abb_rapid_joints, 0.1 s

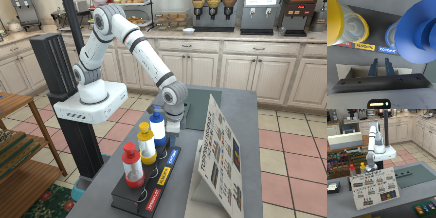R joints 23 42 89 -2 53 145, 597 -230 133, -7 0 -100, -23 97 2, 20. Torso joints 546. Base. Camera 799 -819 690, -31 78 -54, 94 33 -6
MoveAbsJ [22.6,41.8,89.1,-2.0,52.9,145.1], vmax, fine, tool0;
g_MoveTo 19.7;
Set_torso [545.6];
Set_base [0.0,0.0,0.0];

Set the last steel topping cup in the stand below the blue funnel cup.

MoveAbsJ [22.5,38.0,87.7,-2.2,57.6,145.1], vmax, fine, tool0;
Set_base [0.1,0.0,0.0];
